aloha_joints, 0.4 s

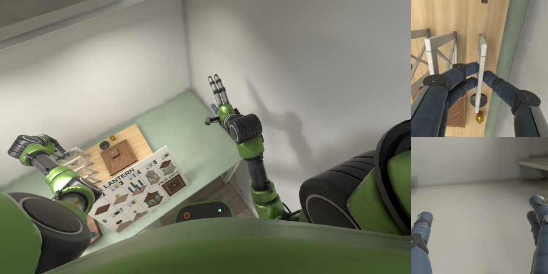R joints -15 -14 140 0 -80 0, 529 -100 445, 96 25 -8, 7 2 100, 126, tips 0 -75 146, 12 74 147, -12 74 147. L joints 49 27 62 18 -53 151, 498 665 147, 0 0 -100, 89 45 0, 3, tips 0 12 146, 12 -8 148, -12 -9 148. Torso joints 793. Base. Head -8 64. Camera 94 -7 977, 43 -6 -90, -14 -99 0
[0.861, 0.463, 1.089, 0.314, -0.917, 2.637, 0.02, 0.000, 0.012, 0.146, 0.012, -0.008, 0.148, -0.012, -0.009, 0.148, -0.264, -0.243, 2.445, -0.004, -1.402, 0.005, 1.00, 0.000, -0.075, 0.146, 0.012, 0.074, 0.147, -0.012, 0.074, 0.147, 0.793, 0.000, 0.000, 0.000, -0.138, 1.118]

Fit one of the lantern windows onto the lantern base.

[0.861, 0.457, 1.131, 0.306, -0.952, 2.650, 0.00, 0.000, -0.002, 0.139, 0.012, 0.001, 0.143, -0.012, 0.002, 0.142, -0.263, -0.244, 2.445, -0.004, -1.402, 0.005, 1.00, 0.000, -0.075, 0.146, 0.012, 0.074, 0.147, -0.012, 0.074, 0.147, 0.793, 0.000, 0.000, 0.000, -0.139, 1.115]
